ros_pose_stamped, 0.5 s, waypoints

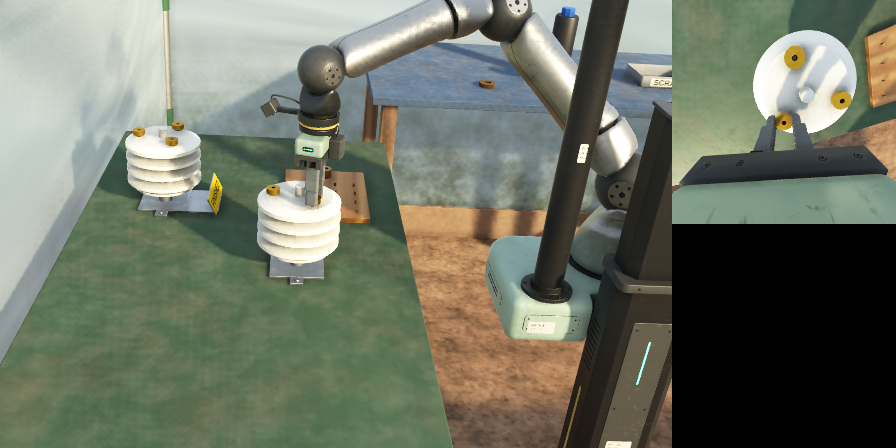R 0 566 168, 0 0 -100, 96 -28 0, 22. Base. Camera -1235 608 774, 88 -6 -47, -3 -100 6
pose: {position: {x: -0.0004, y: 0.5658, z: 0.1681}, orientation: {x: -0.801, y: -0.598, z: 0.000, w: 0.001}}
gripper: {position: 0.0222}
base: {forward: 0.0000, left: 0.0000, turn_left: 0.000}

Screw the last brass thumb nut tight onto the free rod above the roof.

pose: {position: {x: -0.0003, y: 0.5658, z: 0.1681}, orientation: {x: -0.997, y: -0.074, z: 0.000, w: 0.001}}
gripper: {position: 0.0004}
base: {forward: -0.0001, left: 0.0000, turn_left: 0.000}
